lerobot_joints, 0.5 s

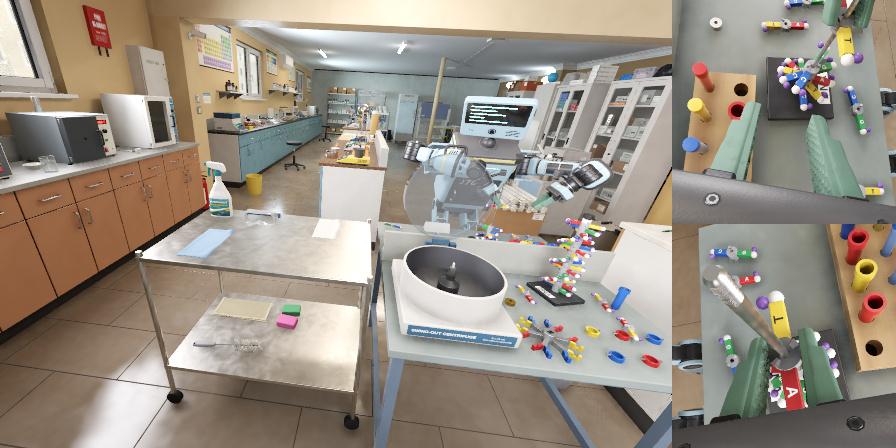R joints 137 38 -104 104 -53 47 -40, 500 -35 223, -3 67 -74, 100 4 0, 23. L joints 129 36 -92 80 -48 72 -60, 572 91 252, -13 -66 -74, -98 18 1, 36. Torso joints 349. Base. Camera 1830 -689 618, -91 -7 -40, -11 99 6
{"right_j1.pos": 137.0, "right_j2.pos": 38.4, "right_j3.pos": -104.3, "right_j4.pos": 104.3, "right_j5.pos": -53.1, "right_j6.pos": 47.4, "right_j7.pos": -39.9, "right_grip.pos": 21, "left_j1.pos": 129.3, "left_j2.pos": 35.6, "left_j3.pos": -91.7, "left_j4.pos": 80.0, "left_j5.pos": -47.9, "left_j6.pos": 71.6, "left_j7.pos": -60.4, "left_grip.pos": 33, "t1.pos": 349.0, "forward.pos": 0.0, "left.pos": 0.0, "turn_left.pos": 0.0}

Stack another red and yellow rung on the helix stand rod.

{"right_j1.pos": 128.4, "right_j2.pos": 37.3, "right_j3.pos": -108.6, "right_j4.pos": 103.4, "right_j5.pos": -58.6, "right_j6.pos": 39.8, "right_j7.pos": -43.7, "right_grip.pos": 0, "left_j1.pos": 129.2, "left_j2.pos": 35.5, "left_j3.pos": -91.7, "left_j4.pos": 79.9, "left_j5.pos": -47.9, "left_j6.pos": 71.7, "left_j7.pos": -60.4, "left_grip.pos": 33, "t1.pos": 349.1, "forward.pos": 0.1, "left.pos": 0.0, "turn_left.pos": 0.0}
